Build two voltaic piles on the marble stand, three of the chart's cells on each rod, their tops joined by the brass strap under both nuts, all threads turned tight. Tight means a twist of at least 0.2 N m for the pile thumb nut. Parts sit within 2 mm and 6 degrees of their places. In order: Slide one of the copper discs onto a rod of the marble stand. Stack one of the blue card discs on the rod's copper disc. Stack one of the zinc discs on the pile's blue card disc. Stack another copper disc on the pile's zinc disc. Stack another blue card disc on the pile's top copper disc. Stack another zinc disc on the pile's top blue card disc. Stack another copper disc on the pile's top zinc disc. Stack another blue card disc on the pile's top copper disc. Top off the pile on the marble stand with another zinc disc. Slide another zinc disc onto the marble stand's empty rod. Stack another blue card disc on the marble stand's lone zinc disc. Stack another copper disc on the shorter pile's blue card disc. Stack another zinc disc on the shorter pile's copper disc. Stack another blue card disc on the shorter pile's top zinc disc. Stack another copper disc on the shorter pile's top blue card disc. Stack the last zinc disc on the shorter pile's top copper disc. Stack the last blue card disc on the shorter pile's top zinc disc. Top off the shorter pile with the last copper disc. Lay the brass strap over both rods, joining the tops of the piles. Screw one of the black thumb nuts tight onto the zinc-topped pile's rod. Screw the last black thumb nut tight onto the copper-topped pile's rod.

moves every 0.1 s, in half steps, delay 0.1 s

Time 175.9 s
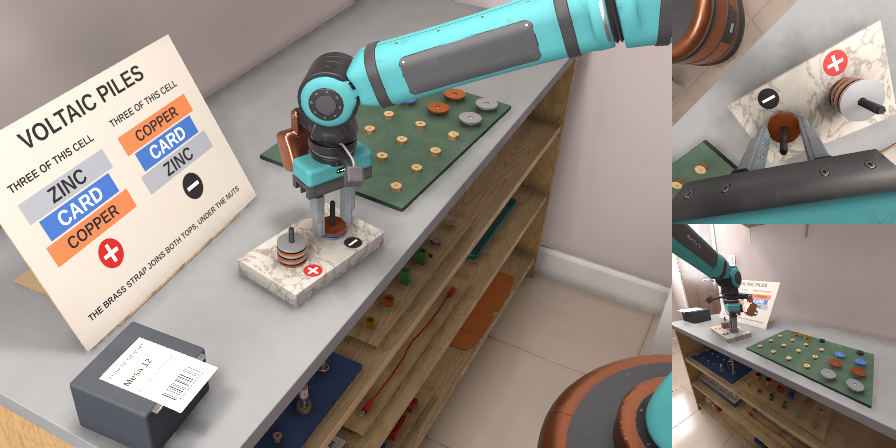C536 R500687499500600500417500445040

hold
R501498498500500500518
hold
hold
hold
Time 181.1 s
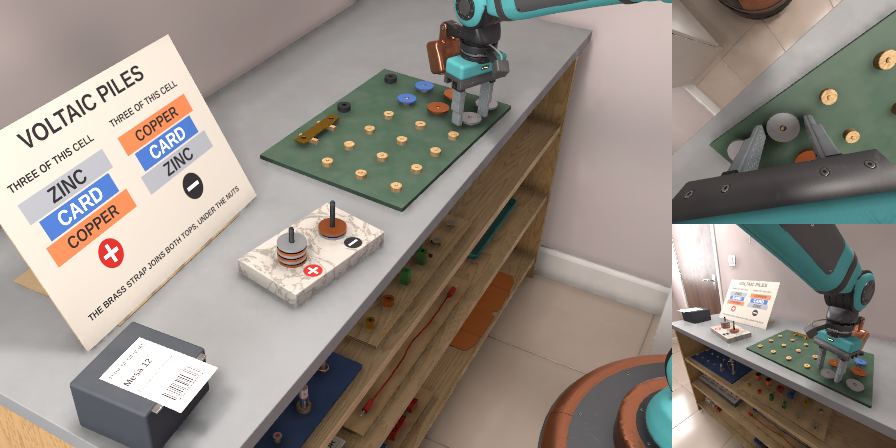C536 R566691594500600500417500445051

R501496498500500500460
R501496498500500500490
R501484498500500500490
R499464497500500500490
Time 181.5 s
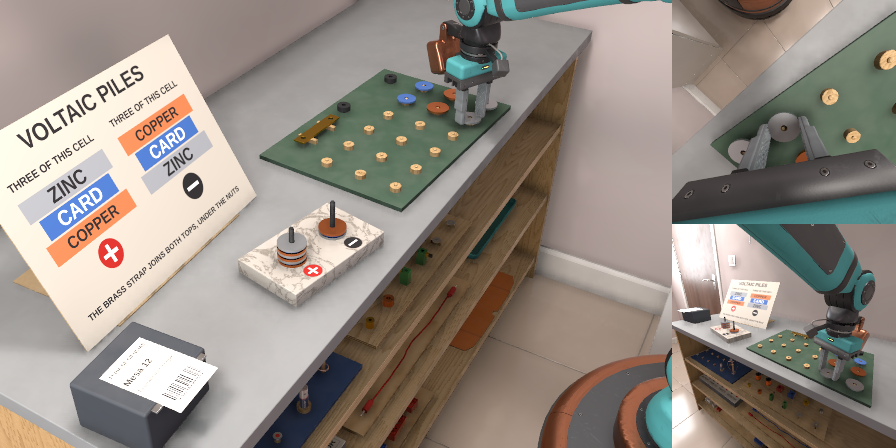C536 R566691594500600500417500445040

R493432488
R481400471
R461396443
R439418411
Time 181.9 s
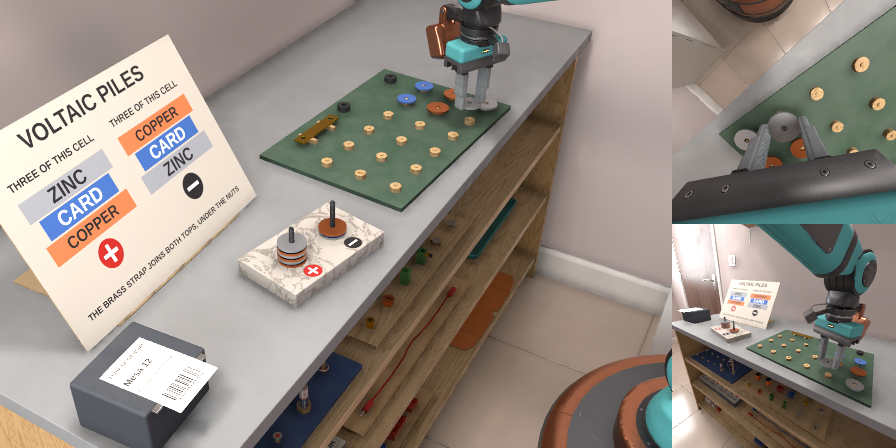C536 R564678591500600500417500445040

R422452389
R414478376
R411490369
R411496367
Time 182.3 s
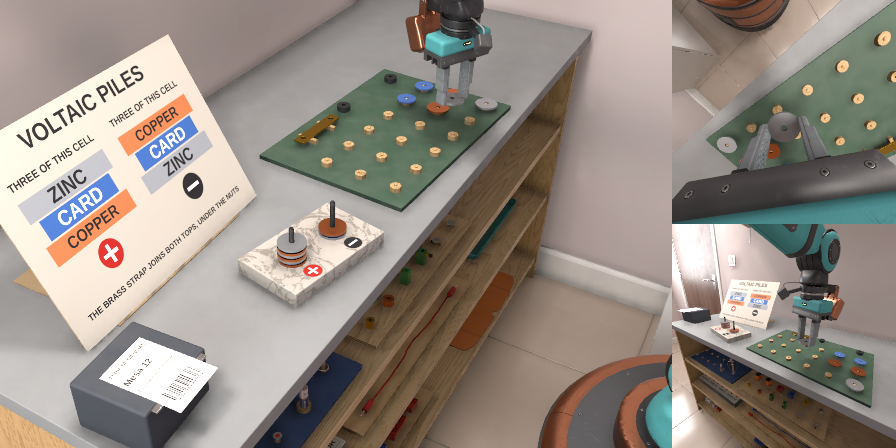C536 R550672572501600500417501445040

R411498367
R410498368
R410500368
R410500368
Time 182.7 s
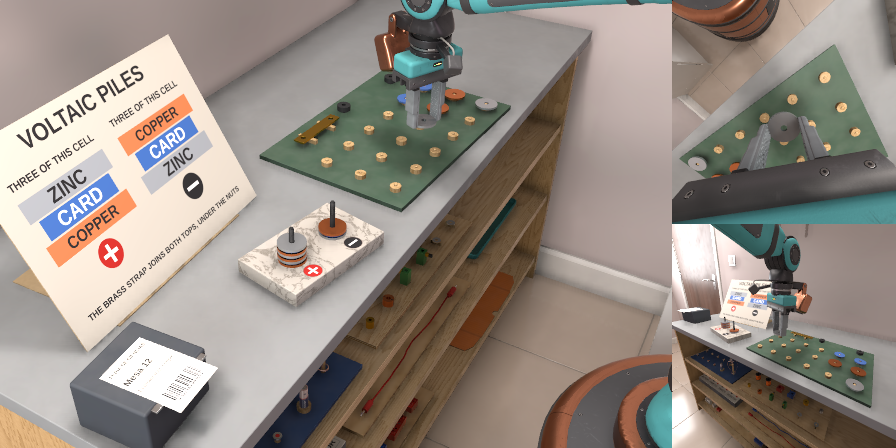C536 R537672553501600500417501445040

R410500368
R410498368
R410498368
R410498368
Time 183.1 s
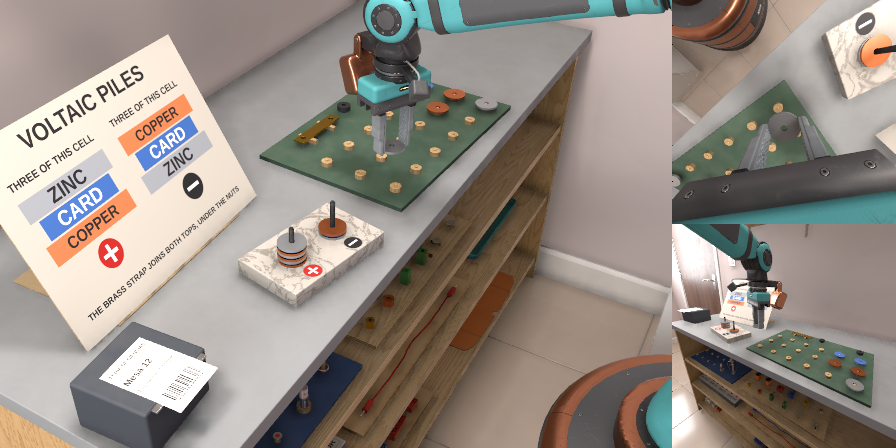C536 R520672529501600500417501445040

R410498368
R410500368
R420502382499500502500
R435504402
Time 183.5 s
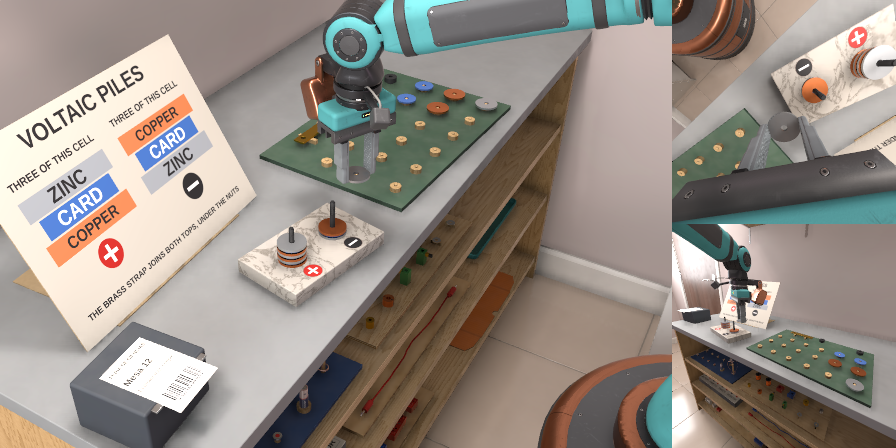C536 R505672508501600501417501445040

R458504434
R478502464
hold
hold
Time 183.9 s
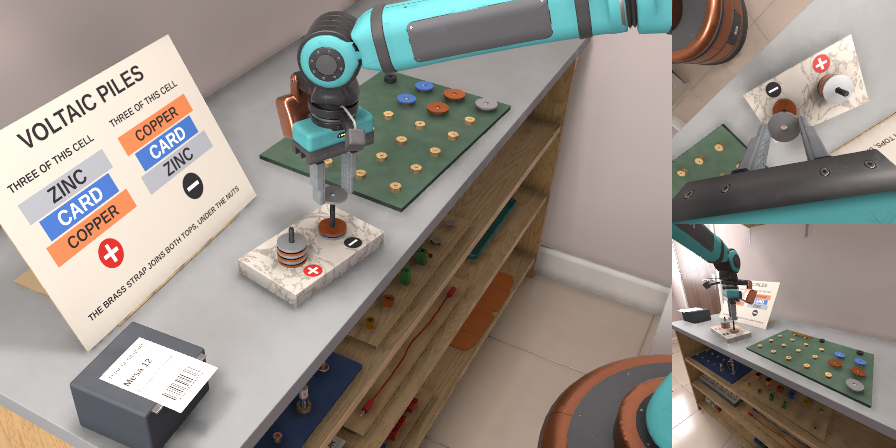C536 R500673499500600500417500445040

R500498500
hold
hold
hold
R504498501
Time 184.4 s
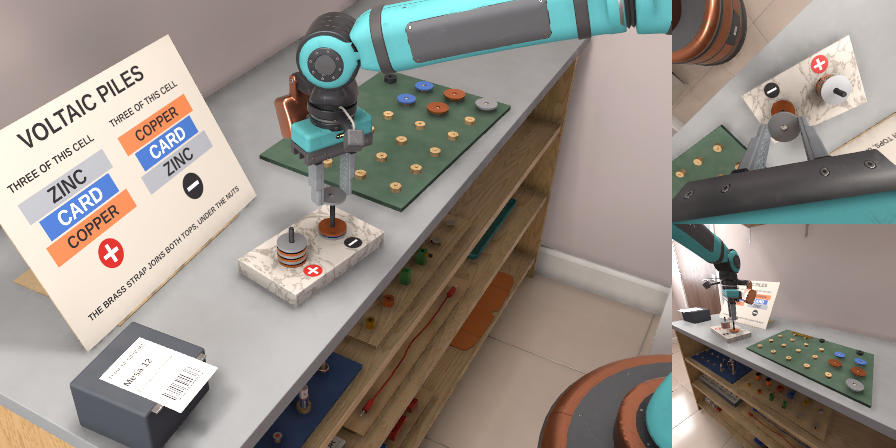C536 R500673499500600500417500445040

hold
R503496502
hold
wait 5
R503506499
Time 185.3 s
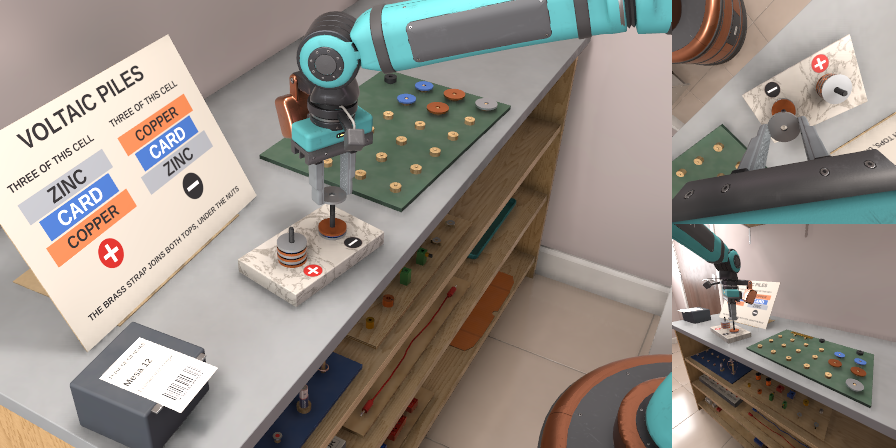C536 R500673500500600500417500445040

R504518498
R504536498
R503548499
R503554499
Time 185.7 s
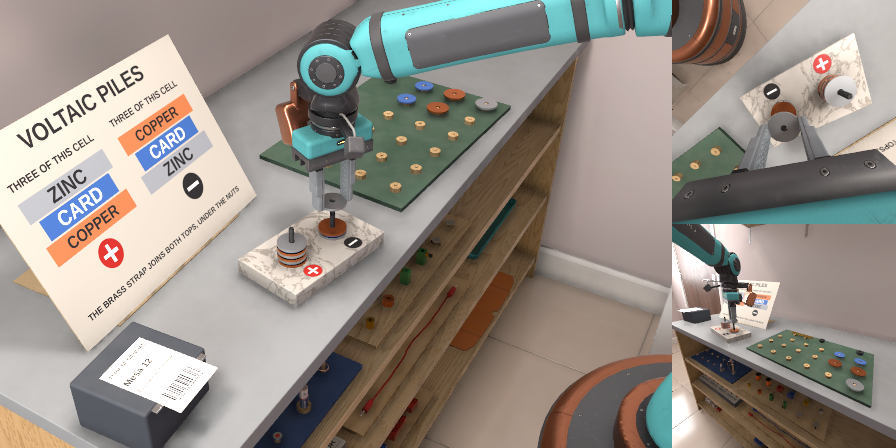C536 R500678499500600500417500445040

R503552499
R503538499
R503526499
hold
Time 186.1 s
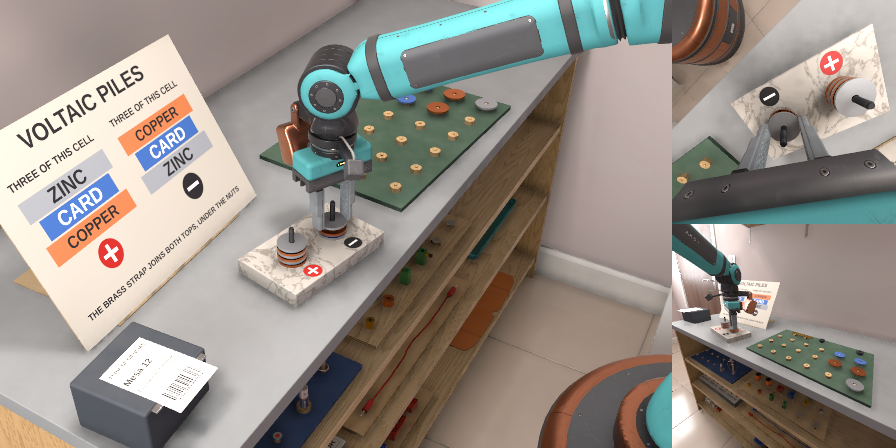C536 R500685499500600500417500445040

hold
hold
hold
R503496499500500500518
hold
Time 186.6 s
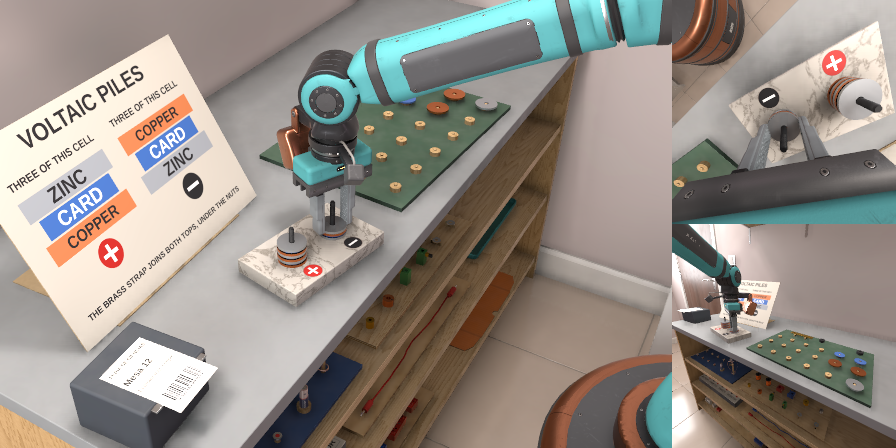C536 R500686499500600500417500445040

hold
hold
R502482501
R502458504
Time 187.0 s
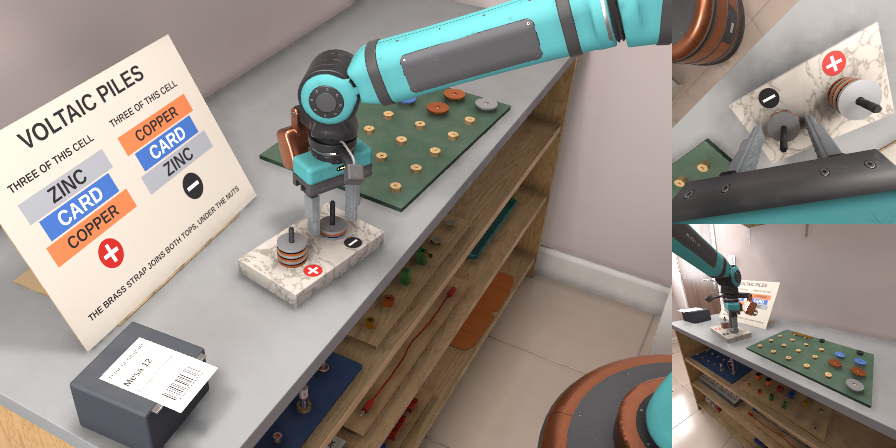C536 R500686499500600500417500445058

R507432526
R511418563
R517428605
R524454638
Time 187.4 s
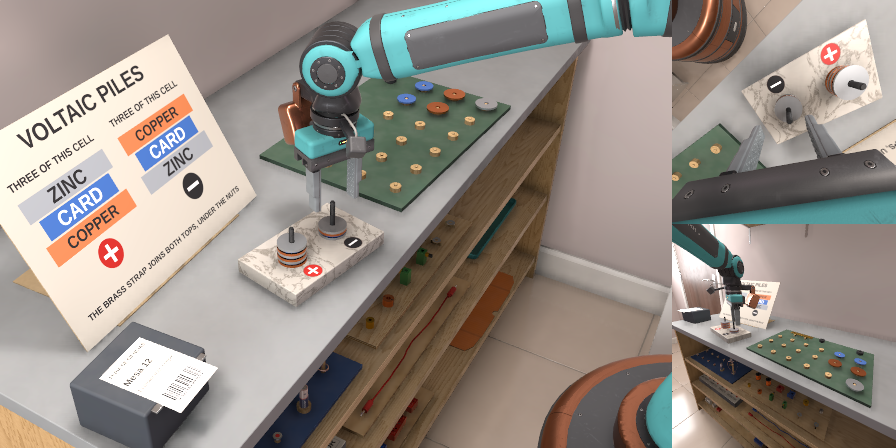C536 R501676505500600500417500445058

R529478656500500500491
R536494663
R540498665
R544498666
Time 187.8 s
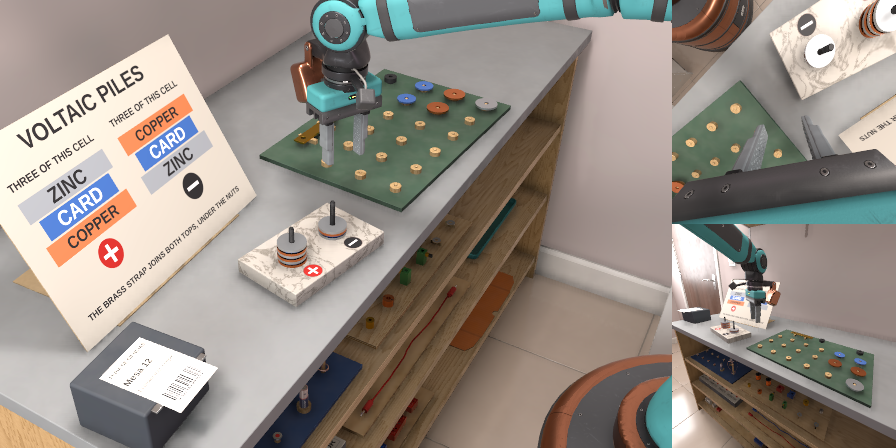C536 R506672534500600499417499445049

R547498665
R551498663
R555498661
R559498661
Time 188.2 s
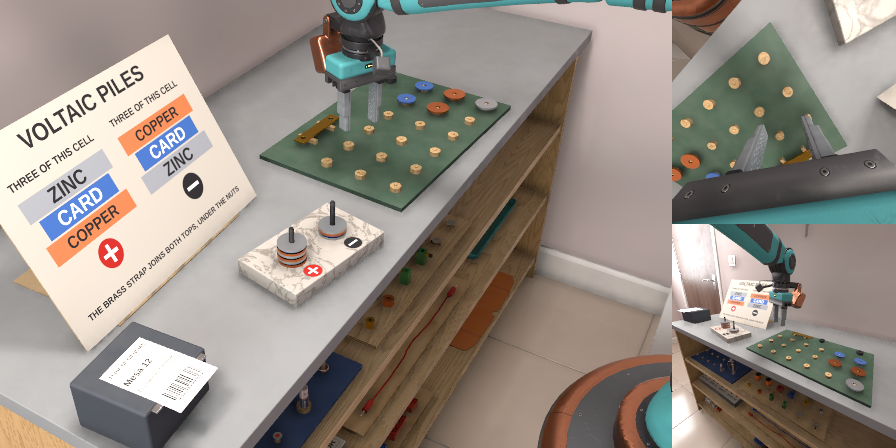C536 R513672560500600499417499445049

R562500661
R565500660
R568498658
R572500655
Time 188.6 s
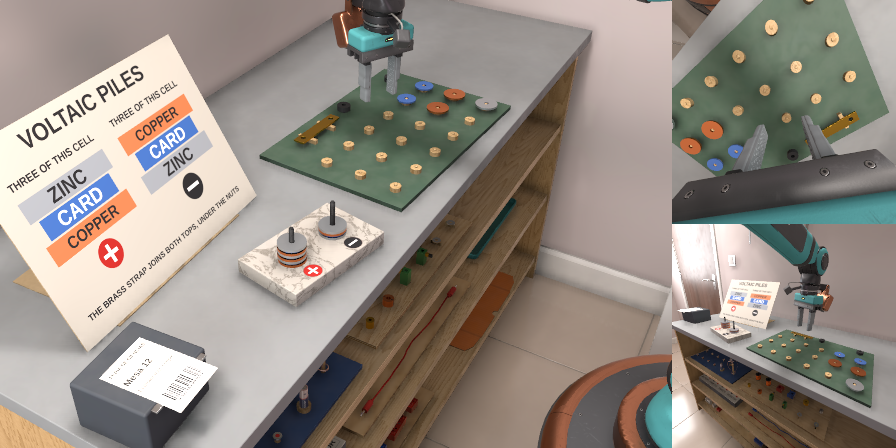C536 R522672583500600499417499445049

R575512648
R573536639
R560558612
R540572574
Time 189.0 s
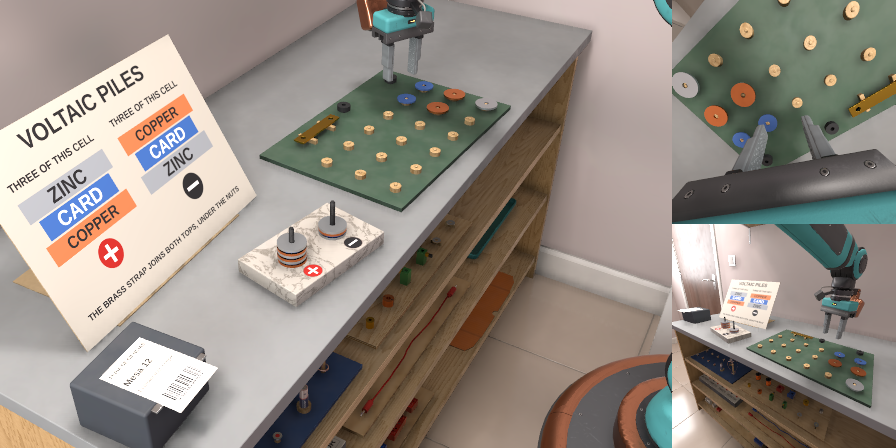C536 R534675608500600499417499445049

R522564536
R508540513
R503516502
hold
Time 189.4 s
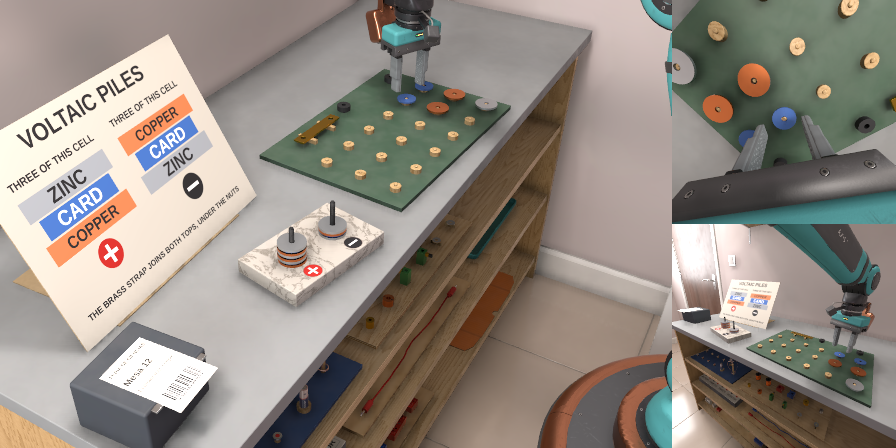C536 R538685615500600500417500445049

hold
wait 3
R499498497
hold
hold
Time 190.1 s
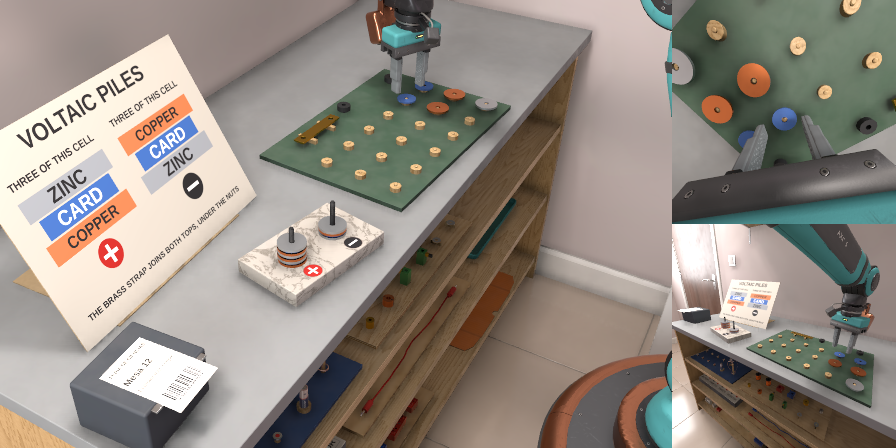C536 R537685615500600500417500445049

R499498497
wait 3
R501508498
R500518500
R500526500
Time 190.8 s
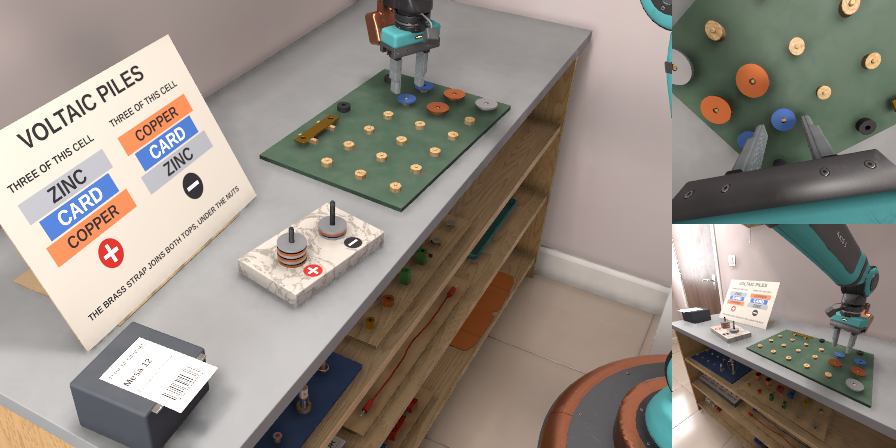C536 R537686614500600500417500445049

R500526500
R501522498
R501514498
R501508498
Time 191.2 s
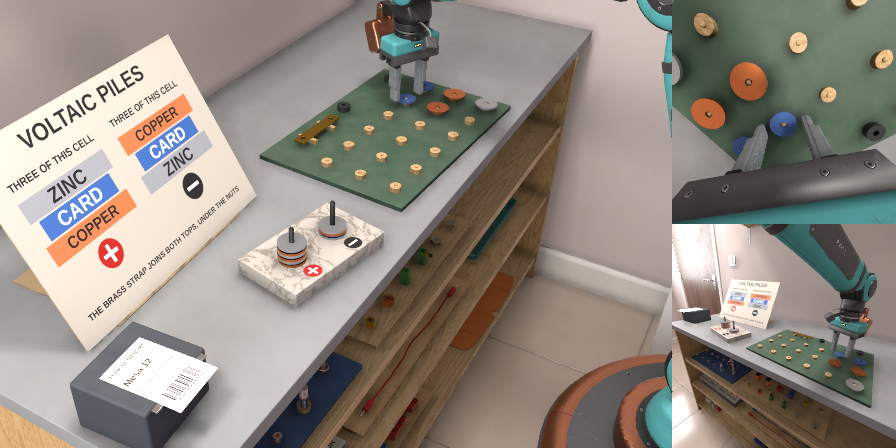C536 R537690615500600500417500445049

hold
hold
hold
R501498498500500500460
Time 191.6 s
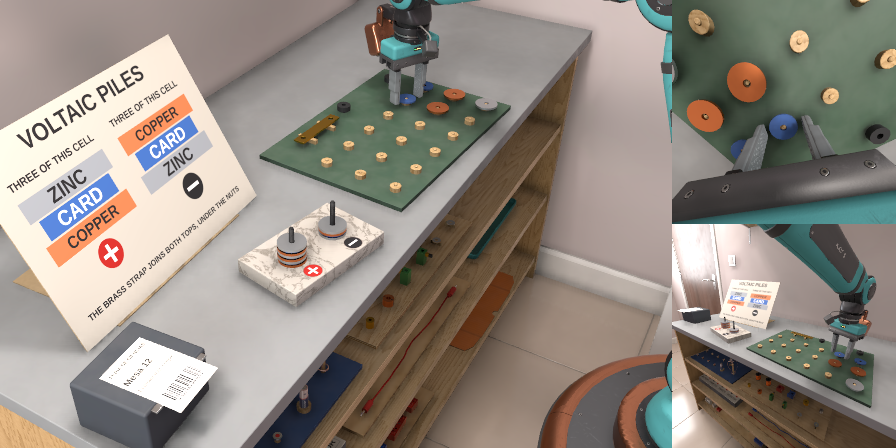C536 R537691615500600500417500445049

R501498498500500500460
R501498498500500500460
R501496498500500500490
R501492498500500500490
R499472497500500500490
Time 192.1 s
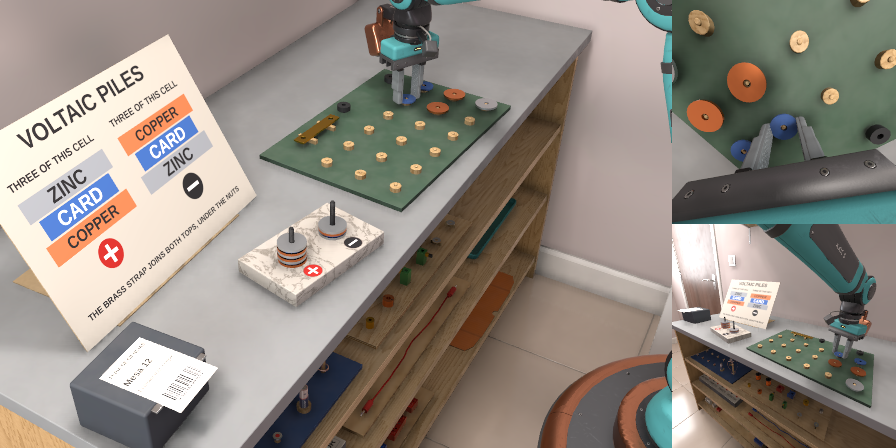C536 R537691614500600500417500445034

R499446494
R492412473
R485392447
R471404406
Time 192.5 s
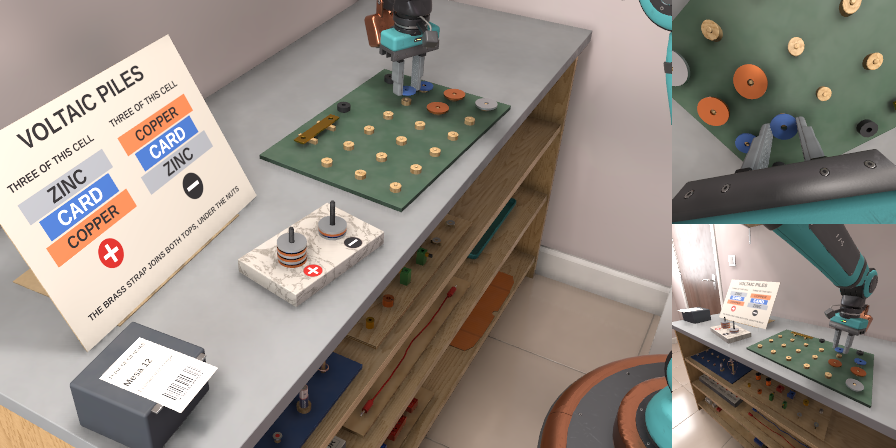C536 R536682613500600500417500445034

R462436376
R453468354
R450488347
R449494344
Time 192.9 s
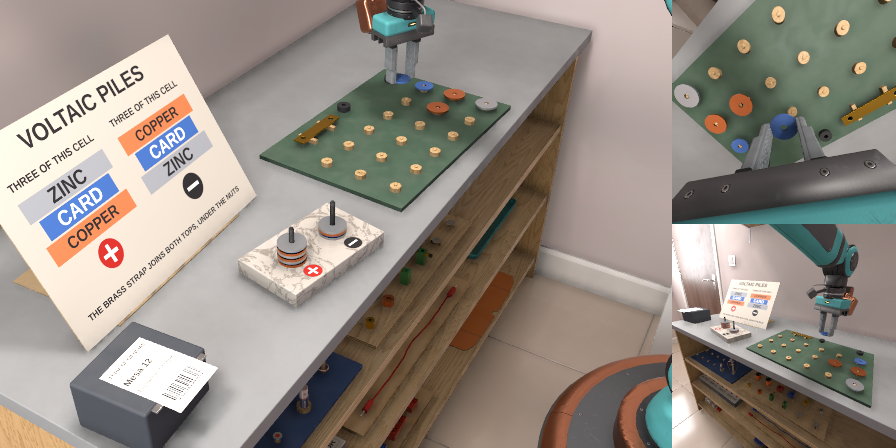C536 R531672596500600500417500445034

R451498343
R452498341
R453498342
R452498344
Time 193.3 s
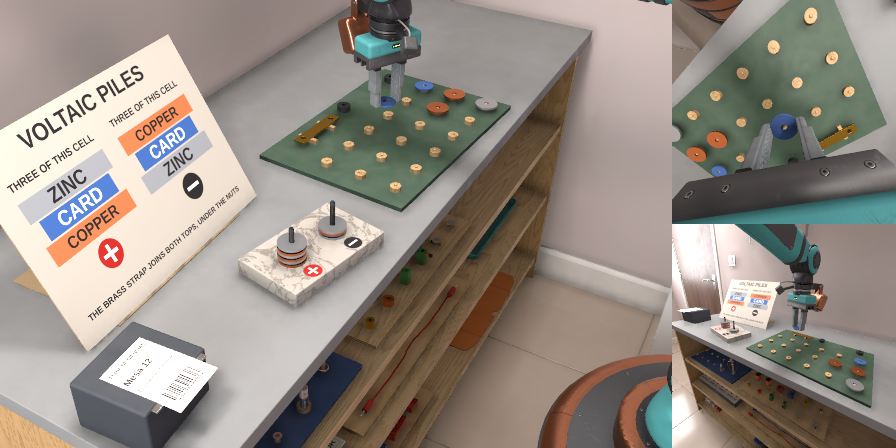C536 R522672567500600501417501445034

R452498344
R451498343
R452498341
R451498343
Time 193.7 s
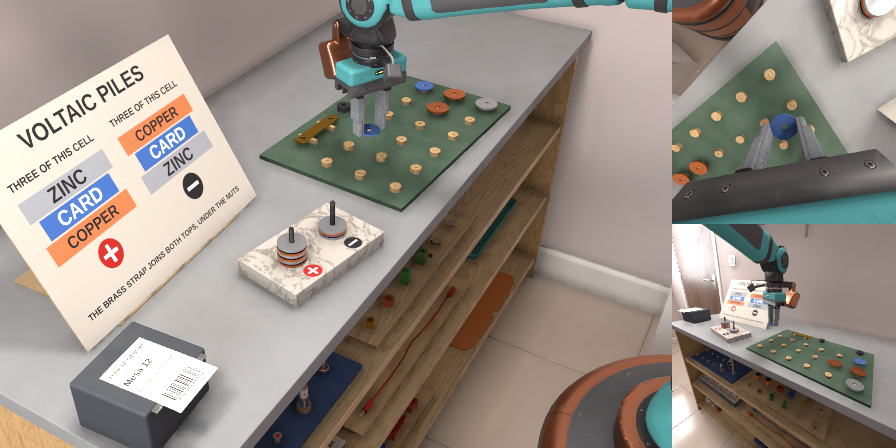C536 R514672545500600501417501445034

R451498343
R451498343
R454500348
R462502369
